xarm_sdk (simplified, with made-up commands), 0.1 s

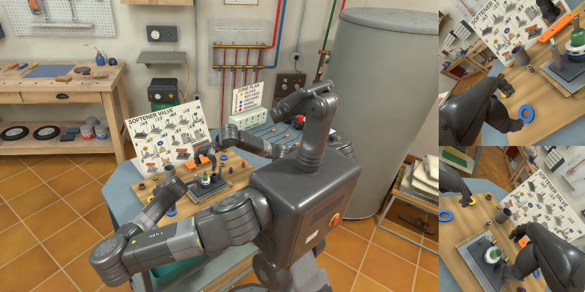R 466 3 149, 2 -4 -100, 93 37 0, 61, tips 15 8 124, 24 85 126, 6 85 125, -10 41 63, -21 39 58. L 438 210 69, 9 -1 -100, -99 6 -9, 61, tips 15 -8 124, 24 -85 125, 6 -84 125, -10 -40 66, -21 -39 59. Base. Camera -308 538 908, 65 -51 -57, -60 -80 3
right.set_servo_cartesian([466.3, 3.0, 149.2, 179.8, 2.6, 111.7])
right.set_gripper_position(543)
right.move_thumb(14.7, 8.5, 124.1)
right.move_index(24.3, 85.0, 125.6)
right.move_middle(5.9, 84.5, 125.0)
right.move_ring(-9.8, 40.8, 62.5)
right.move_little(-20.9, 38.6, 57.5)
left.set_servo_cartesian([437.7, 209.8, 68.8, -174.8, -0.3, -93.4])
left.set_gripper_position(543)
left.move_thumb(14.7, -8.3, 124.4)
left.move_index(23.9, -84.8, 125.5)
left.move_middle(6.5, -84.4, 125.3)
left.move_ring(-9.7, -40.4, 65.6)
left.move_little(-20.9, -39.0, 59.2)
base.move(0.0, 0.0, 0.0)

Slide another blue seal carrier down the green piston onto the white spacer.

right.set_servo_cartesian([484.4, -24.6, 156.3, 179.8, 2.5, 109.1])
right.set_gripper_position(545)
right.move_thumb(14.7, 8.3, 124.1)
right.move_index(24.1, 84.5, 125.2)
right.move_middle(5.8, 84.4, 125.0)
right.move_ring(-9.8, 40.8, 63.8)
right.move_little(-20.8, 38.6, 58.2)
left.set_servo_cartesian([427.6, 207.7, 57.7, -179.8, 0.1, -92.6])
left.set_gripper_position(545)
left.move_thumb(14.8, -8.1, 124.4)
left.move_index(23.8, -85.1, 125.4)
left.move_middle(6.5, -84.6, 125.4)
left.move_ring(-9.8, -40.2, 65.2)
left.move_little(-21.4, -38.9, 58.7)
base.move(0.1, 0.1, 0.0)
